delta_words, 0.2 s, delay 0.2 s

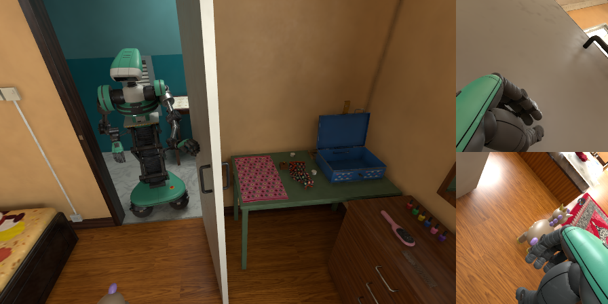R -808 964 1425, 1 100 0, 39 0 -92, 34, tips 15 22 124, 21 72 125, 4 72 125, -12 72 122, -28 75 109. L -214 738 1134, 74 42 -53, -33 91 25, 6, tips 15 -36 124, 21 -57 126, 4 -58 126, -13 -58 122, -26 -60 109. Base. Camera 1080, -1 54 84, 100 3 0

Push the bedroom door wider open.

R right 1 tipaway 0 open 1t500500500i500500500m500500500r500500500l500500500 L left 14 near 5 tipleft 1 open 24t500514500i500485500m500486500r500487500l495481500 B500500500
